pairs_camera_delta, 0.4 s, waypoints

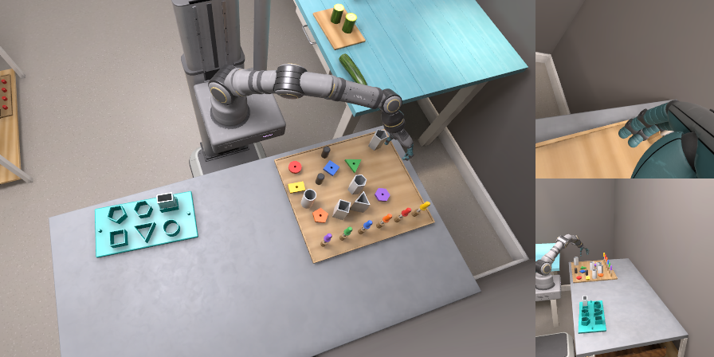R 450 -101 1225, -4 41 91, 74 62 -25, 66, tips 13 0 104, 20 78 106, 5 79 105. Base. Camera 1988, 4 -41 -91

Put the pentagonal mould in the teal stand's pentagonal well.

position x=-27 y=-61 z=+21 rotation rx=+1.0 ry=-5.9 rz=-12.7 grip=+1 thumb thumb_x=+0 thumb_y=+0 thumb_z=+0 index index_x=+0 index_y=+0 index_z=+0 middle middle_x=+0 middle_y=+0 middle_z=+0 | base forward=-1 left=+0 turn_left=+0.0
